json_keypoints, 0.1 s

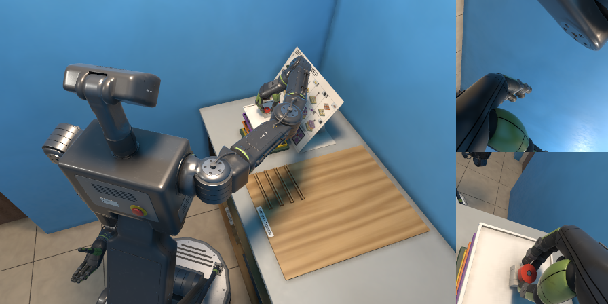R 583 -263 999, -1 0 -100, -21 98 0, 22, tips 15 27 125, 24 63 126, 7 64 126, -10 40 66, -21 39 59. L -144 285 701, -64 16 75, 77 15 62, 96, tips 15 12 123, 21 -106 124, 4 -106 125, -13 -107 122, -28 -104 102. Base. Camera -364 -386 1854, 61 19 -77, 29 -96 -1
{"right": {"points": [583.9, -263.0, 1119.1, 587.6, -283.8, 999.1, 578.8, -243.1, 999.0], "thumb": [14.6, 26.6, 125.0], "index": [23.9, 63.1, 126.5], "middle": [6.8, 63.5, 125.9], "ring": [-9.7, 39.9, 66.4], "little": [-21.5, 39.0, 59.2]}, "left": {"points": [-67.0, 265.5, 610.5, -99.4, 293.3, 736.7, -188.5, 275.8, 664.5], "thumb": [15.1, 12.0, 123.1], "index": [21.1, -105.7, 124.2], "middle": [4.0, -106.2, 125.3], "ring": [-12.5, -106.9, 121.5], "little": [-28.1, -104.4, 102.2]}, "base": [0.0, 0.0, 0.000]}

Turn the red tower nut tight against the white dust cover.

{"right": {"points": [583.4, -263.7, 1118.6, 585.0, -277.5, 998.6, 580.3, -251.2, 998.5], "thumb": [16.0, 36.0, 122.4], "index": [22.8, 58.2, 124.3], "middle": [5.8, 60.7, 123.7], "ring": [-9.7, 39.9, 64.4], "little": [-21.1, 39.0, 58.7]}, "left": {"points": [-67.0, 265.5, 610.4, -99.3, 293.2, 736.7, -188.4, 275.7, 664.5]}}
